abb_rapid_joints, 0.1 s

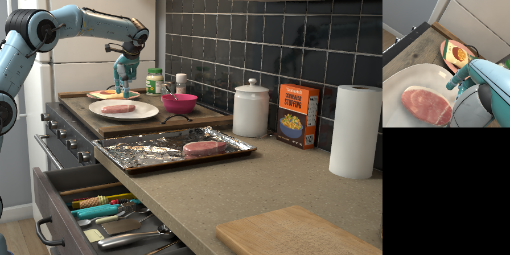R joints -29 18 12 68 33 64 -66, 823 447 109, 0 -1 -100, 8 100 -1, 58, tips 18 4 148, 18 108 149, 8 52 88, -12 48 78, -25 47 71. Camera 245 -1101 395, 48 84 -25, 87 -49 3
MoveAbsJ [-29.3,17.6,11.7,67.8,32.9,64.3,-65.6], vmax, fine, tool0;
g_MoveTo 57.7;
Set_thumb [17.8,4.4,147.8];
Set_index [17.8,107.7,149.4];
Set_middle [7.6,52.0,88.0];
Set_ring [-11.6,47.9,78.4];
Set_little [-24.9,46.7,70.7];

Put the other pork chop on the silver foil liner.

MoveAbsJ [-30.2,19.7,13.2,67.5,35.8,64.8,-72.5], vmax, fine, tool0;
g_MoveTo 47.1;
Set_thumb [17.8,10.3,148.3];
Set_index [17.9,103.0,149.9];
Set_middle [7.4,52.0,87.2];
Set_ring [-11.6,48.0,78.2];
Set_little [-24.6,46.7,70.8];
